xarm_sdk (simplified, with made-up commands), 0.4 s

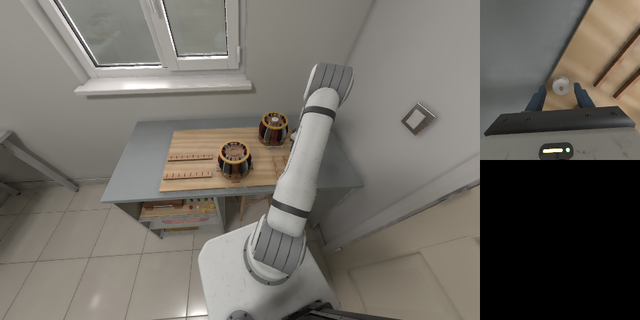R 495 -397 48, 1 0 -100, -32 95 -1, 55. Base. Head -20 52. Camera -5 123 761, 58 -22 -78, -35 -94 0
arm.set_servo_cartesian([495.1, -397.4, 48.3, -179.6, 0.4, -161.6])
arm.set_gripper_position(428)
base.move(0.0, 0.0, 0.0)
head.move(-20.3, 51.7)

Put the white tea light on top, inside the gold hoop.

arm.set_servo_cartesian([495.3, -396.3, 45.0, -179.7, 0.4, -161.6])
arm.set_gripper_position(335)
